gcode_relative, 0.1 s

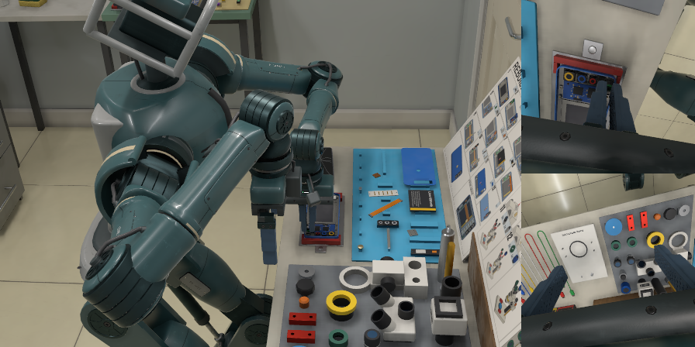R 270 -306 327, 0 0 -100, -1 100 0, 110. L 293 64 39, 0 0 -100, -100 0 0, 6. Base. Camera 397 -1193 1061, -13 81 -57, 99 11 -6

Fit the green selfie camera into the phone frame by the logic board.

T2 G91 G1 X-0.1 Y-0.1 Z-2.5 A0.0 B0.0 C0.0 S6.9
